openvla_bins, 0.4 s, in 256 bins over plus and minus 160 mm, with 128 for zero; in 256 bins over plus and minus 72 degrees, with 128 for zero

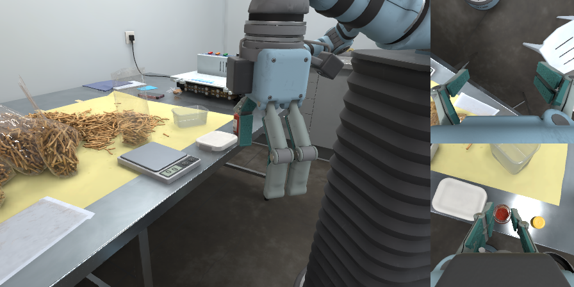R 100 -135 1060, -57 67 47, 26 -39 88, 33. L 59 29 363, -2 91 41, 24 41 -88, 120. Camera 1173, 2 -91 -41

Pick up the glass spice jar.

128 110 120 128 128 128 31 128 128 128 128 128 128 255
